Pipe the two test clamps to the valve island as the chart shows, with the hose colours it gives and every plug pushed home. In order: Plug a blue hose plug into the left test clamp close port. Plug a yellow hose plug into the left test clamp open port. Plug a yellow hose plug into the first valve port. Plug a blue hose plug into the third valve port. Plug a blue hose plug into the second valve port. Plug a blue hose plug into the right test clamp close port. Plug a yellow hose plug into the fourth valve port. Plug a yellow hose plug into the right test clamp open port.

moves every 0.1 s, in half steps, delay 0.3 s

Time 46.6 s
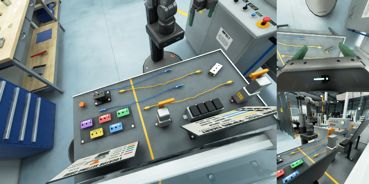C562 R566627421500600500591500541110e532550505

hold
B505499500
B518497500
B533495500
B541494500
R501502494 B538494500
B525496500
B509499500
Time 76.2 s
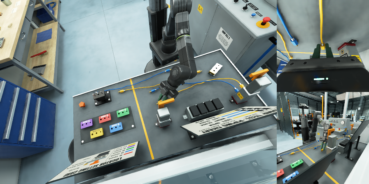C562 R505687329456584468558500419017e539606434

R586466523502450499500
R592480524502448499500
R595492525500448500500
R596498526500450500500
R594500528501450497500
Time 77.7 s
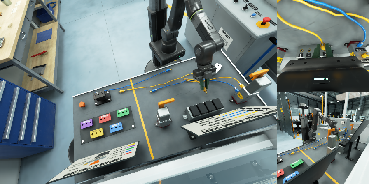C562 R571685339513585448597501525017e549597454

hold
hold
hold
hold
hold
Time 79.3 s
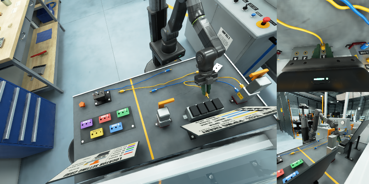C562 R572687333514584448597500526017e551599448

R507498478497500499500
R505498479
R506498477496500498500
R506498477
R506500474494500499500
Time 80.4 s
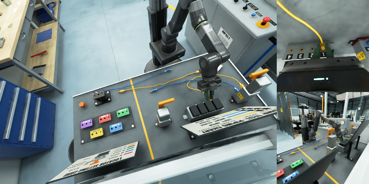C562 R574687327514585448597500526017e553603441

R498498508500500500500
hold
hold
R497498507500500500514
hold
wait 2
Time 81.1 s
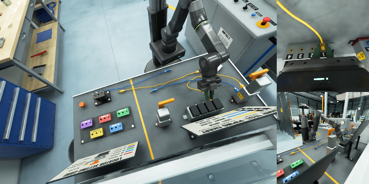C562 R574687327514584448597500526017e552602442

hold
R501500502
R498490508
R494474523
R483456539500504500500
R467444547500514500500
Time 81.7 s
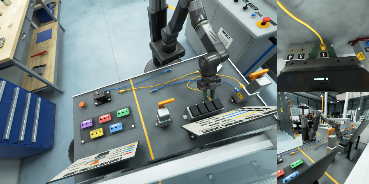C562 R574687328514584448597500526031e552602443

R448446548500528500500
R432460542500542500500
R419474534500552500500
R413486526500554500500
R408492522500554500500
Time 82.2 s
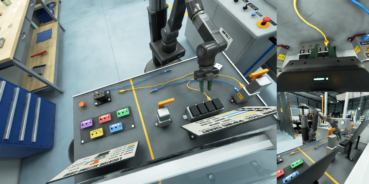C562 R562674339503584446600500506031e547595457

R408498517500554500500
R408500517501554502500
R409504519501554502500
R410506521498556501500
R410510521498556501500
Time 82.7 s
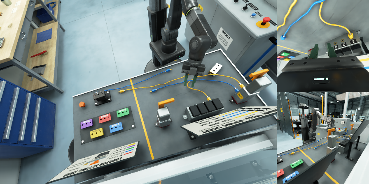C562 R538672345476584452590500456031e543594460

R410516521501554502500
R413520521501554502500
R420524521499548503500
R428526518498540501500
R440524515500528500500
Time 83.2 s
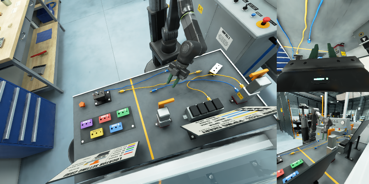C562 R513676350455584470555500416031e540596454

R455520512
R471512508
R489504505500500500500
hold
hold
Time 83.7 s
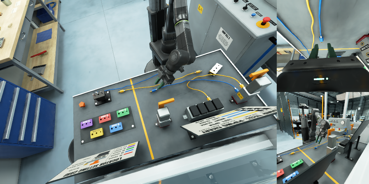C562 R498682353450584480536500407031e537598449

hold
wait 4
R492514498500502500500
R482530495500504500500
R484540494500504500500
R491540497498504501500
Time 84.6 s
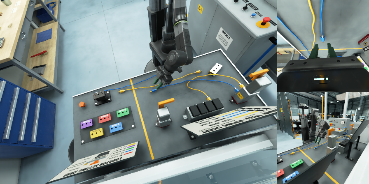C562 R496685353449584481535500406031e536598448

R496534501
R499524503
hold
R501502502
hold
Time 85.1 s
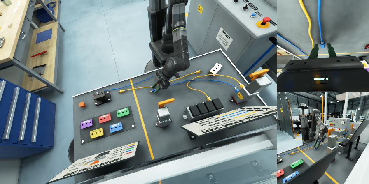C562 R494694352449584482533500406031e536601442

R499498503500500500469
hold
hold
R501498502
hold
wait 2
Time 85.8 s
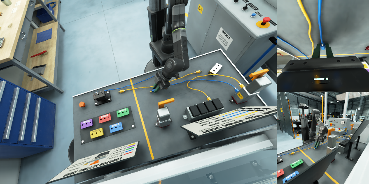C562 R494694352449584482533500406017e536601442

hold
R506476501
R510454500500498500500
R522438497500482500500
R534432493500466500500
R546440490500454500500
R557454488500448500500
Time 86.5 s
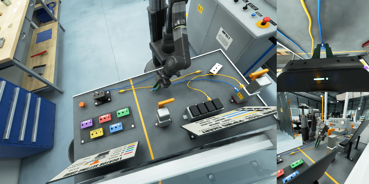C562 R498684351450584477542500409017e536599446

R566468486500446500500
R572480485499444498500
R575490485499444498500
R576496487500444500500
R574500488500444500500
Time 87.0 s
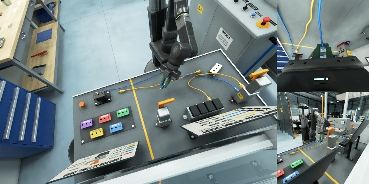C562 R513675347465584458577500437017e538594458

R574500488499444498500
R575504485500444500500
R575508482502444499500
R571516480502444499500
R565522475500448500500
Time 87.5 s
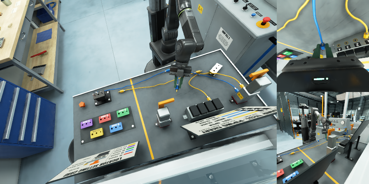C562 R534675343492584446599500485017e540594461

R553534468500462500500
R539542466500480500500
R521538471499492498500
R509528477
R502514489
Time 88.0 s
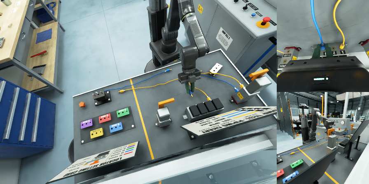C562 R551685334513584448597500525017e542597451

hold
hold
hold
R503498491
R506498477
